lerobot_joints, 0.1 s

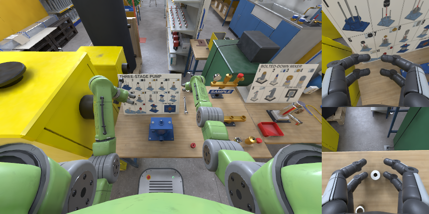R joints 4 35 31 20 19 -60 100, 790 -241 26, 57 0 -82, 0 -100 0, 38, tips 19 -27 146, 18 27 146, -18 27 147, -18 -27 147. L joints 7 -37 96 63 50 -118 111, 533 209 189, 46 -12 -88, -26 -97 -1, 21, tips 18 18 130, 18 -18 131, -18 -19 131, -18 18 131. Torso joints 739. Base. Head 0 55. Camera 106 0 715, 57 0 -82, 0 -100 0
{"right_j1.pos": 4.3, "right_j2.pos": 34.7, "right_j3.pos": 30.9, "right_j4.pos": 20.3, "right_j5.pos": 19.0, "right_j6.pos": -59.5, "right_j7.pos": 100.3, "right_grip.pos": 30, "right_thumb_x.pos": 18.6, "right_thumb_y.pos": -27.2, "right_thumb_z.pos": 146.3, "right_index_x.pos": 18.4, "right_index_y.pos": 27.1, "right_index_z.pos": 146.3, "right_middle_x.pos": -18.4, "right_middle_y.pos": 27.0, "right_middle_z.pos": 146.8, "right_ring_x.pos": -18.4, "right_ring_y.pos": -27.0, "right_ring_z.pos": 146.6, "left_j1.pos": 6.9, "left_j2.pos": -37.2, "left_j3.pos": 96.4, "left_j4.pos": 63.4, "left_j5.pos": 49.7, "left_j6.pos": -118.0, "left_j7.pos": 111.2, "left_grip.pos": 16, "left_thumb_x.pos": 18.3, "left_thumb_y.pos": 18.2, "left_thumb_z.pos": 130.4, "left_index_x.pos": 18.4, "left_index_y.pos": -18.3, "left_index_z.pos": 130.9, "left_middle_x.pos": -18.4, "left_middle_y.pos": -18.9, "left_middle_z.pos": 130.6, "left_ring_x.pos": -18.4, "left_ring_y.pos": 18.5, "left_ring_z.pos": 130.8, "t1.pos": 739.4, "forward.pos": 0.0, "left.pos": 0.0, "turn_left.pos": 0.0, "pan.pos": 0.0, "tilt.pos": 54.9}

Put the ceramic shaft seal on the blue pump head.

{"right_j1.pos": 4.3, "right_j2.pos": 34.8, "right_j3.pos": 30.7, "right_j4.pos": 20.2, "right_j5.pos": 18.9, "right_j6.pos": -59.4, "right_j7.pos": 100.3, "right_grip.pos": 22, "right_thumb_x.pos": 18.6, "right_thumb_y.pos": -19.2, "right_thumb_z.pos": 146.3, "right_index_x.pos": 18.4, "right_index_y.pos": 19.2, "right_index_z.pos": 146.3, "right_middle_x.pos": -18.4, "right_middle_y.pos": 22.0, "right_middle_z.pos": 146.8, "right_ring_x.pos": -18.4, "right_ring_y.pos": -22.0, "right_ring_z.pos": 146.7, "left_j1.pos": 6.9, "left_j2.pos": -37.1, "left_j3.pos": 96.4, "left_j4.pos": 63.3, "left_j5.pos": 49.6, "left_j6.pos": -118.0, "left_j7.pos": 111.2, "left_grip.pos": 16, "left_thumb_x.pos": 18.2, "left_thumb_y.pos": 18.2, "left_thumb_z.pos": 131.2, "left_index_x.pos": 18.4, "left_index_y.pos": -18.4, "left_index_z.pos": 130.9, "left_middle_x.pos": -18.4, "left_middle_y.pos": -19.4, "left_middle_z.pos": 130.9, "left_ring_x.pos": -18.4, "left_ring_y.pos": 18.4, "left_ring_z.pos": 130.9, "t1.pos": 739.3, "forward.pos": 0.1, "left.pos": 0.1, "turn_left.pos": 0.0, "pan.pos": 0.0, "tilt.pos": 54.9}
